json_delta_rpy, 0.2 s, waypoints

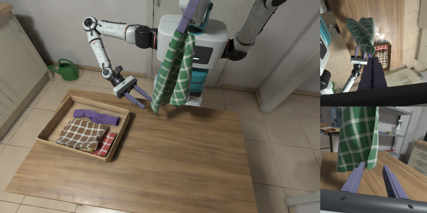R 343 -174 156, 48 87 -15, 88 -48 0, 49. L 335 -62 550, 21 -29 -93, 97 -4 23, 3. Base. Camera 829 -77 800, -59 -3 -80, -14 99 6

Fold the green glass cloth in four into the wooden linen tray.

{"right": {"position": {"x": 6.4, "y": 12.3, "z": -2.2}, "rotation": {"roll": 0.1, "pitch": 0.0, "yaw": 0.1}, "grip": 0.35}, "left": {"position": {"x": 0.1, "y": 0.1, "z": 0.3}, "rotation": {"roll": 0.0, "pitch": 0.1, "yaw": -0.1}, "grip": 0.00}, "base": {"forward": -0.2, "left": 0.0, "turn_left": 0.0}}
